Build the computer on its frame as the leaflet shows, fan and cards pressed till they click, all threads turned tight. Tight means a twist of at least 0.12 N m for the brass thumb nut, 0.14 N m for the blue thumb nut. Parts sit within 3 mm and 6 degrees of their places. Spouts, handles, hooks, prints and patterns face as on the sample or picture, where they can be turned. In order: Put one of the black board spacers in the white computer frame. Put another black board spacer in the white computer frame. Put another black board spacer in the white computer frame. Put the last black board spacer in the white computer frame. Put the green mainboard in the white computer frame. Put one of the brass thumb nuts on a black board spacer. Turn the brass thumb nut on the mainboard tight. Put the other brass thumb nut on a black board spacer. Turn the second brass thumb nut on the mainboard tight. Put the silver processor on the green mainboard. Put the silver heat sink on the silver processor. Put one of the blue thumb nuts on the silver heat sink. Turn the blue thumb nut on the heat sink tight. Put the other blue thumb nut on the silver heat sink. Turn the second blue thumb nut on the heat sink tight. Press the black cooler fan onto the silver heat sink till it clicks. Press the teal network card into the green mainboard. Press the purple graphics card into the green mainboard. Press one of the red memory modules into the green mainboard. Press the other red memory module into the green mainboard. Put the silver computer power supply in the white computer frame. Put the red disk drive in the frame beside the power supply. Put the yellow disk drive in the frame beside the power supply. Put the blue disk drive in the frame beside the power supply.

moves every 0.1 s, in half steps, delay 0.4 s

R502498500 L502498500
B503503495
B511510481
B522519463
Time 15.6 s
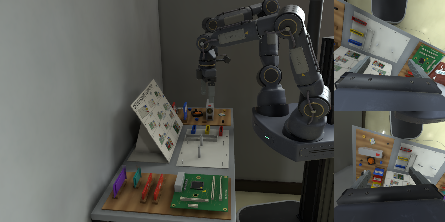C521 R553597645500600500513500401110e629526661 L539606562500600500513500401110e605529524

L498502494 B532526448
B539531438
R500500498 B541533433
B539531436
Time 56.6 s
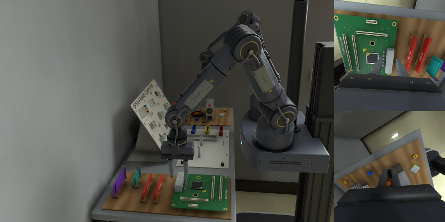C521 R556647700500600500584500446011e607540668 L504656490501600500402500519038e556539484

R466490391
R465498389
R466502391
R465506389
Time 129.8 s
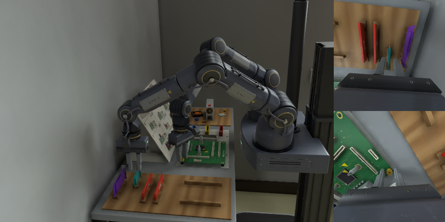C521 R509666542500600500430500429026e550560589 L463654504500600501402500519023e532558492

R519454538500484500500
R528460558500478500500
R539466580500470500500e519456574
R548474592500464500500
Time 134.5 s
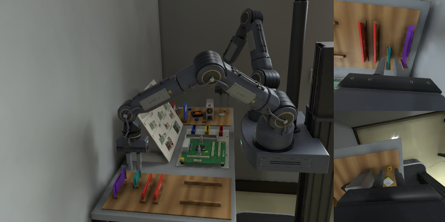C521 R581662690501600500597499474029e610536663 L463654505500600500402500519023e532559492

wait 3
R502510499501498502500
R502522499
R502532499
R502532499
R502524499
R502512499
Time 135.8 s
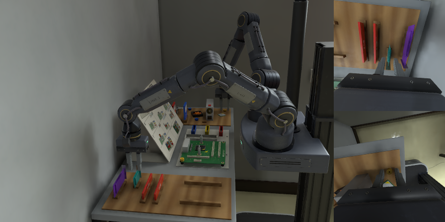C521 R581669690500600500597500475029e607540668 L463654505500600500402500519023e532559492

hold
hold
hold
R502500499501500502494
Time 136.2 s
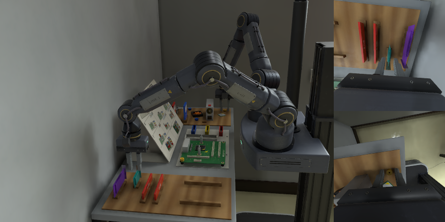C521 R581670690500600500597500475029e606540668 L463654505500600500402500519023e532559492

hold
R502500499500500500494
hold
R500500500500500500494
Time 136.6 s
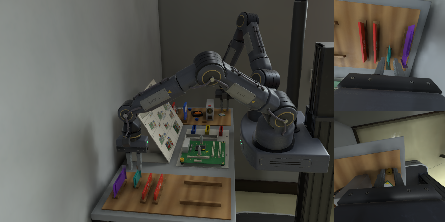C521 R581670690500600500597500475023e606540668 L463654505500600500402500519023e532559492

hold
hold
R502488499
R501476497
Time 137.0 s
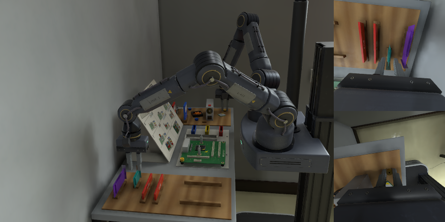C521 R581670690500600501597500475017e606540668 L463654505500600500402500519023e532559492

R501462489500496500500
R497452480500490500500
R494450462500480500500
R492454446500470500500
R487462424500458500500
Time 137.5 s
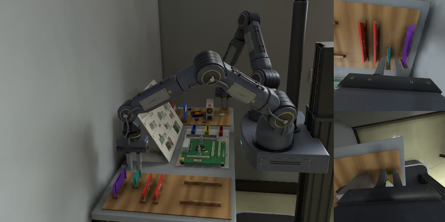C521 R581667689500600501597500475017e607539666 L463654505500600500402500519023e532559492

R483468406498448501500
R482476396498444501500
R481482393500442500500
R481486393500442500500
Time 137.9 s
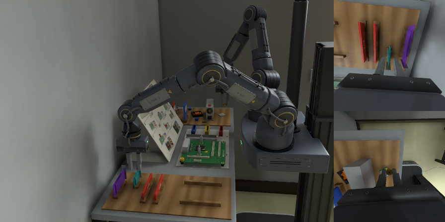C521 R580657681500600501600501492017e612532657 L463654505500600500402500519023e532559492

R480486391498440501500
R481486394498442501500
R480486391498442501500
R481486393498442501500
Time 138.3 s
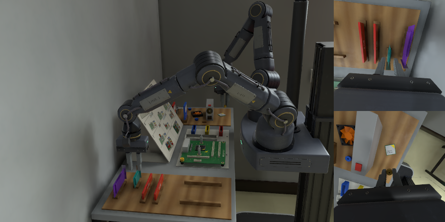C521 R575653659500600501595500532017e617528649 L463654505500600500402500519023e532559492

R480486391498442501500
R480486391499442498500
R478486391499442498500
R478484389498440501500
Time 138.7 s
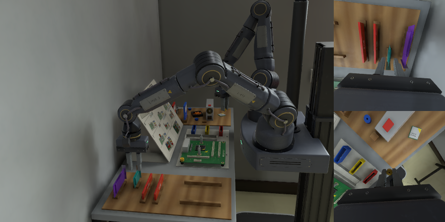C521 R571650637499600501573500568017e617527647 L463654505500600500402500519023e532559492

R480486391496442501500
R479488389498442501500
R481494393499444498500
R482504403499448498500
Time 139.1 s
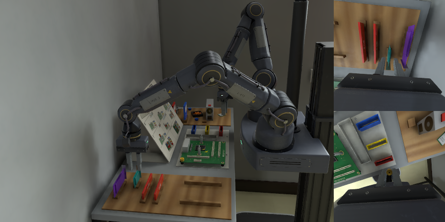C521 R567647615500600501538499592017e607529649 L463654505500600500402500519023e532559492

R485514417498454501500
R490524440498466501500
R494534458498476501500
R497544478498488501500
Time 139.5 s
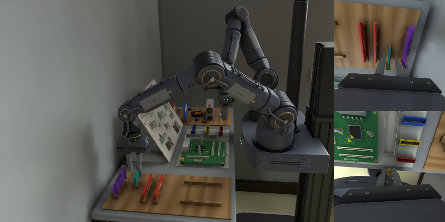C521 R563645592500600501497499600017e588532646 L463654505500600500402500519023e532558492

R500550487498494501500
R501544497
R503536501
R501522502
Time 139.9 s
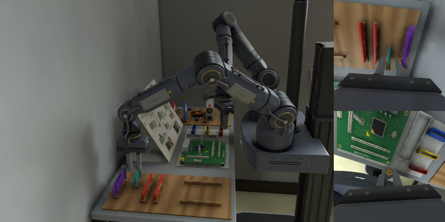C521 R560651581500600500475500597017e571538638 L463654504500600501402500519023e532558492

R503510501
hold
R503500501
hold
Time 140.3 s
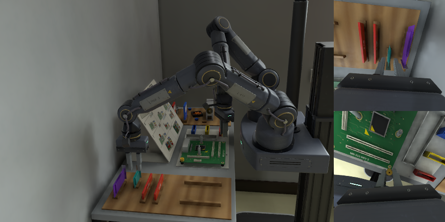C521 R560660580500600499474500596017e562542633 L463654504500600501402500519023e532558492

hold
hold
hold
R501500502
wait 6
R503510501
R503520503502500499500
R503524501
R500522500
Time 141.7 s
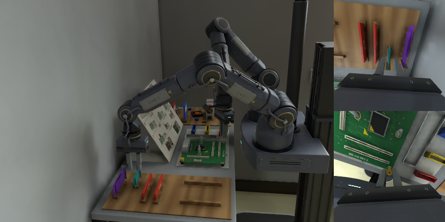C521 R560661580500600499474500596017e561543632 L463654504500600501402500519023e532558492

R503516501
R503510501
hold
hold
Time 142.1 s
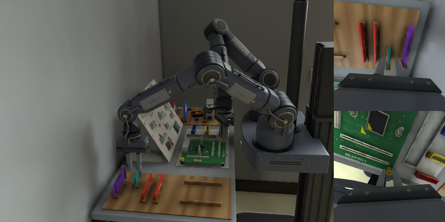C521 R560664580500600500474500596017e559545630 L463654504500600501402500519023e532558492

R503504501500518500500
R503504501500540500500e497500492
R503504501501572502500
R503504501501596502500
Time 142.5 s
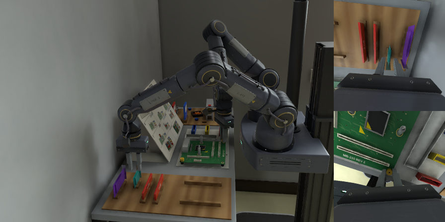C521 R560666580500600500474500596017e557546628 L463654504500600501402500519023e532558492

R503504501500612500500
R503504503500616500500
R503504503500614500500
R503504503500614500500
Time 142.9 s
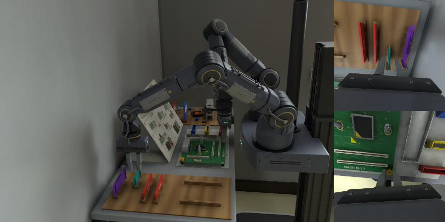C521 R560666580499600500509500600017e558545627 L463654504500600501402500519023e532558492

R503504501500616500500
R503504501501616502500
R503504501501614502500
R503504501500616500500
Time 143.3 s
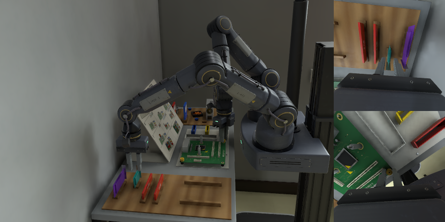C521 R560666580500600501578500562017e562541621 L463654504500600501402500519023e532558492

R503504501500614500500
R503504501500614500500
R503504501500616500500
R503504501500614500500
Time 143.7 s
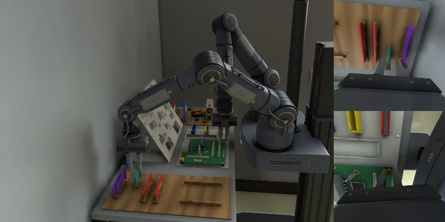C521 R560666580500600501599501485017e566537613 L463654504500600501402500519023e532558492

R503504501500614500500
R503504501501616502500
R503504501501614502500
R503504501501616502500
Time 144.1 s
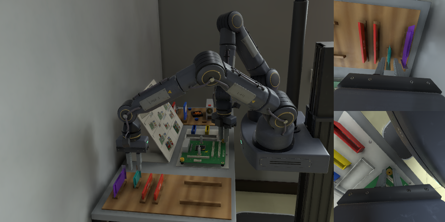C521 R560666580501600501558500418017e571535606 L463654504500600501402500519023e532558492

R503504501500614500500
R503504501500616500500
R503504501501616502500
R503504501501614502500
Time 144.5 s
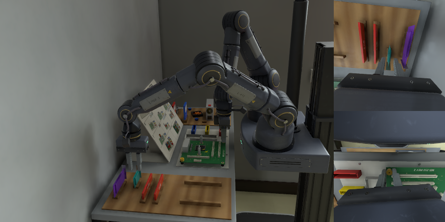C521 R560666580501600501481501402017e575533598 L463654504500600501402500519023e532558492

R503504501501616502500
R503502501498608501500
R503502501498590501500e508504480
R503502501500562500510
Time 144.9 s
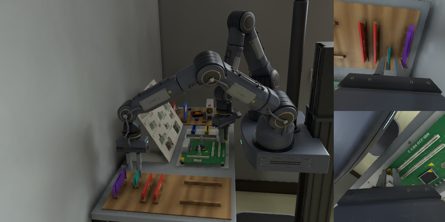C521 R560666580501600501415501448017e579533592 L463654504500600501402500519023e532558492

R503502501501532502506
hold
hold
hold
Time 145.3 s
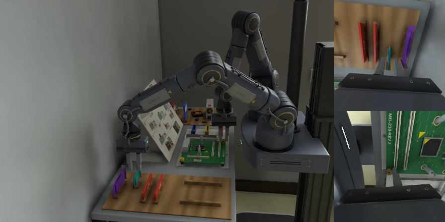C521 R560666580500600500401500513017e583533586 L463654504500600501402500519023e532558492

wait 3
R503500501500470500500
R503500501499440498500
R500500500499412498500
R500500500500394500500
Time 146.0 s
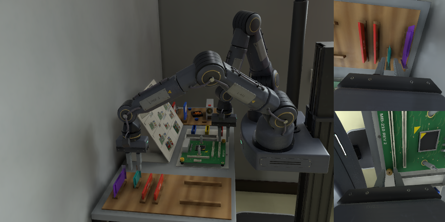C521 R560667580500600500402500522023e584533584 L463654504500600501402500519023e532558492

R502500499500384500500
R503500501500386500500e475502538
R503500501499386498500
R503500501499384498500
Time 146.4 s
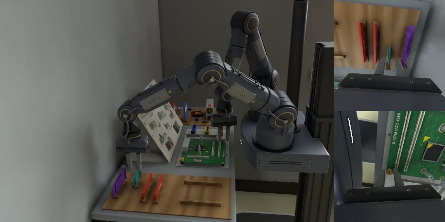C521 R560667580501600500401501486023e582533588 L463654504500600501402500519023e532558492

R503500501500386500500
R503500501500384500500
R503498501500384500500
R501498502500386500500
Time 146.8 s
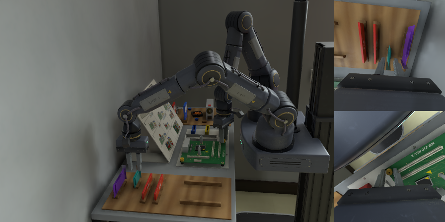C521 R560667580501600500444501417023e577533595 L463654504500600501402500519023e532558492

R503500501500384500500
R503500501500384500500
R503498501500388500500
R501498502502386499500
